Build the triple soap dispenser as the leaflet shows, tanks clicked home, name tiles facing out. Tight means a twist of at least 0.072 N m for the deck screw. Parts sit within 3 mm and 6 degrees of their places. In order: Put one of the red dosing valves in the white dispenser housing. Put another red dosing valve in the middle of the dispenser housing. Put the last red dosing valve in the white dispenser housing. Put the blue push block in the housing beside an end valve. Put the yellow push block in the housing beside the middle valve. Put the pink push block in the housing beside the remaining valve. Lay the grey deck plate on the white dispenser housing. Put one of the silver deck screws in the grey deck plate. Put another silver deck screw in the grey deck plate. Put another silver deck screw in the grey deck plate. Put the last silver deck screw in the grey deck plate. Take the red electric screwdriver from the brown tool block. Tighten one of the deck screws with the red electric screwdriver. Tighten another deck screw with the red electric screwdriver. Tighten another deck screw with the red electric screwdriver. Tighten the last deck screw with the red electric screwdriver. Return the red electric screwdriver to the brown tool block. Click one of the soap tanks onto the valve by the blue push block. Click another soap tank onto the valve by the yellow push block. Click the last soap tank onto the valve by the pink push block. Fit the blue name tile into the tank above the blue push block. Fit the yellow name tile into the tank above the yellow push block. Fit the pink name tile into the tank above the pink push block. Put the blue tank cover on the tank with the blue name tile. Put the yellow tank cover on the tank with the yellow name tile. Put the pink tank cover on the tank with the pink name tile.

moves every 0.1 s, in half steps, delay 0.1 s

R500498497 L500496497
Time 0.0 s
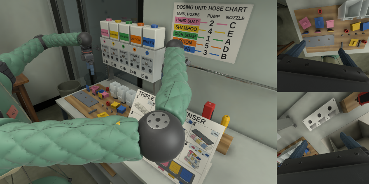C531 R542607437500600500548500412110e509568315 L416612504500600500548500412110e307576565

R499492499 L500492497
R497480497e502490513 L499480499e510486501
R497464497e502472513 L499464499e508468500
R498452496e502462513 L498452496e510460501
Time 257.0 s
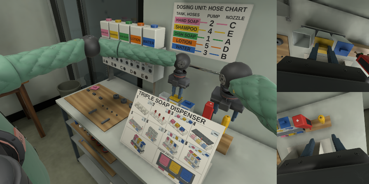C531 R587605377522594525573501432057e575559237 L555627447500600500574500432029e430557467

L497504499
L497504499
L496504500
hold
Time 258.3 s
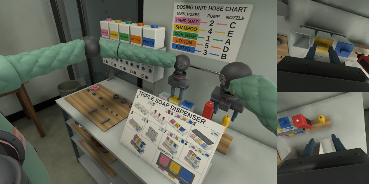C531 R587605377522594525573501432057e575559237 L555628447500600500574500432040e430557467

L452460517500498500500e468484517
Re502500512 L421468530500496500500e443492534
L393478543500494500503e411496546
L381486549499492498500e401500548
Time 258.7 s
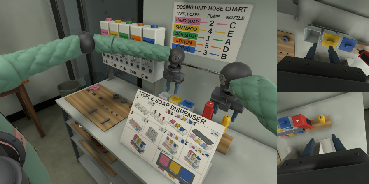C531 R587605377522594525573501432057e575559237 L545620451500600500575501434040e420553473

L375494551498492501500e396502543
L377496547498492501500e397500536
L376498548498492501500
L377496550499492503500
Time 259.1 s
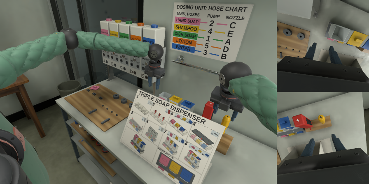C531 R587605377522594525573501432057e575559237 L519619461501600500579499438043e394550484

L374498553501492502500e393508520
L377498554500492500503e391502514
L381498557498492501500
L381498561498492501500
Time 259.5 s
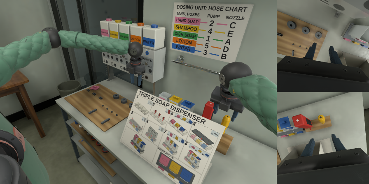C531 R587605377522594525573501432057e575559236 L492619473501600500582500443046e366550489

L384498566500492500500e394510499
L388498571501492502500e403506494
L388496575501492502500e410508490
L391498576500492500503e413512486
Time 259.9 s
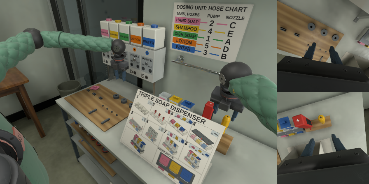C531 R587605377522594525573501432057e575559236 L467618488500600500585500448046e340552488

L394498581500492500500e421510484
L399498583498492501500e431506483
L399498586500492500500
L402502584501492502500
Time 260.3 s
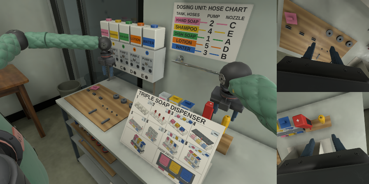C531 R587605377522594525573501432057e575559237 L443619506500600500589499454049e318553484

L402508584501492502500
L406526582500492500503e460512485
L410548577500492500500e468514488
L427572563503494501500e483522494
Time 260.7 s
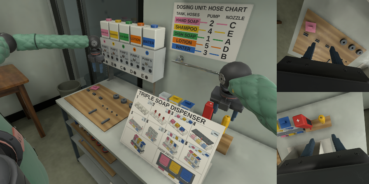C531 R587605377522594525573501432057e575559237 L422622525500600499591499459049e304556479

L445592546503496501500e497526499
L465592528e510524506
L483578511
L493558504
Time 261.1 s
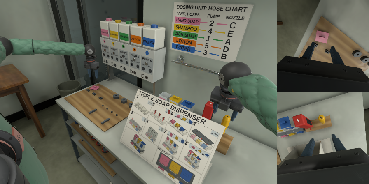C531 R587605377522594525573501432057e575559237 L409641536500600500592500462052e299561477

L497532499
L501512497
hold
hold
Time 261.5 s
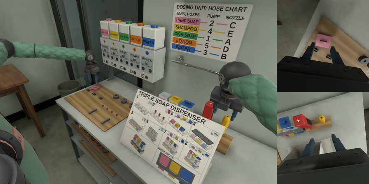C531 R587605377522594525573501432057e575559237 L408650537500600500593500462052e300563477

hold
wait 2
L502496495
hold
hold
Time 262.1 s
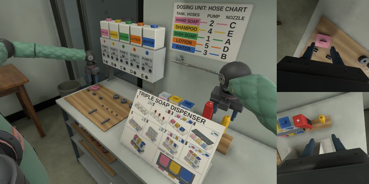C531 R587605377522594525573501432057e575559237 L409650536500600500592500462052e300563477

L501494497
hold
L501496497
L499508498
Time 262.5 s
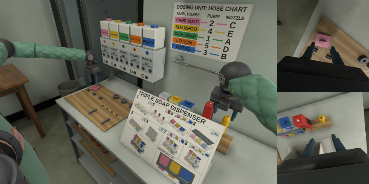C531 R587605377522594525573501432057e575559237 L409650536500600500592500462052e300563478

L499522498
L501534497
L501540497
L499534498
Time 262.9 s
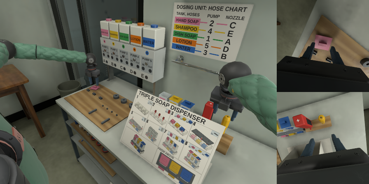C531 R587605377522594525573501432057e575559237 L409656536500600500592500462052e301565478

L499520498
L499510498
L499502498500500500460
L501496497500500500460
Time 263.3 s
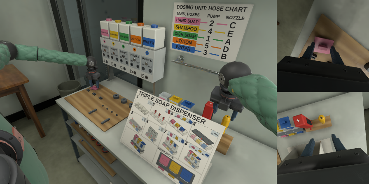C531 R587605377522594525573501432057e575559237 L409661536500600500593500462052e302567478

L501496497500500500460
L501496497500500500490
L499494498500500500490
L503480496500500500490e512492505
